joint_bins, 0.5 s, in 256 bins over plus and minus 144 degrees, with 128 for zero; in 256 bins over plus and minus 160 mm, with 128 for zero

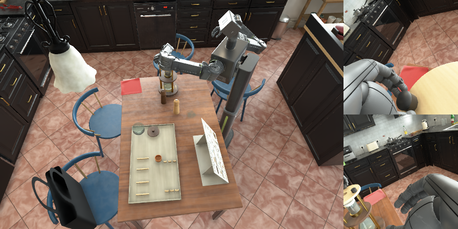R joints -49 43 67 130 120 -67 22, 301 -342 448, 8 86 -50, 100 -9 0, 27, tips 13 20 105, 18 59 106, 3 59 106, -11 60 102, -23 61 92. L joints 107 33 -120 102 62 -61 89, 578 126 348, -1 -1 -100, -99 -14 2, 28, tips 13 -19 104, 20 -60 105, 5 -60 105, -8 -35 49, -18 -34 45. Torso joints 862. Base. Camera -268 1220 1516, 32 -49 -81, -84 -55 0

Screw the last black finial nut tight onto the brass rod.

128 128 128 128 128 128 128 86 128 128 128 128 128 128 128 128 128 128 128 128 128 128 128 133 116 120 120 142 120 149 91 128 128 129 128 128 128 128 128 128 128 129 132 129 128 131 128 128 128 128
